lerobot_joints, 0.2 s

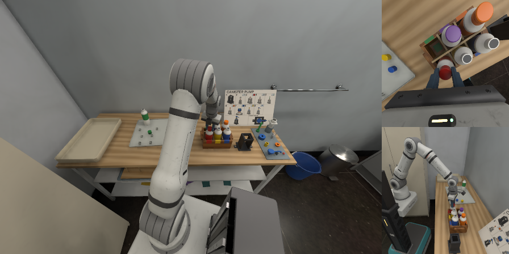R joints 94 29 103 -1 43 5, 16 -545 171, -1 -8 -100, -99 16 0, 28. Torso joints 534. Base. Head -72 43. Camera -51 71 751, 22 -70 -68, -95 -31 0
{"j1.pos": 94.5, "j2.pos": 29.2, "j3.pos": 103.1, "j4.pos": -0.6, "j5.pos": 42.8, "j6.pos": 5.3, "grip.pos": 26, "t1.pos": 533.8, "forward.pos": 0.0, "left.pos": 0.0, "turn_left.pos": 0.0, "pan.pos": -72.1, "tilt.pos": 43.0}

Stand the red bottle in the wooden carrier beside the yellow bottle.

{"j1.pos": 94.5, "j2.pos": 29.1, "j3.pos": 102.9, "j4.pos": -0.6, "j5.pos": 43.1, "j6.pos": 5.3, "grip.pos": 0, "t1.pos": 533.8, "forward.pos": 0.1, "left.pos": 0.0, "turn_left.pos": 0.0, "pan.pos": -72.1, "tilt.pos": 43.0}
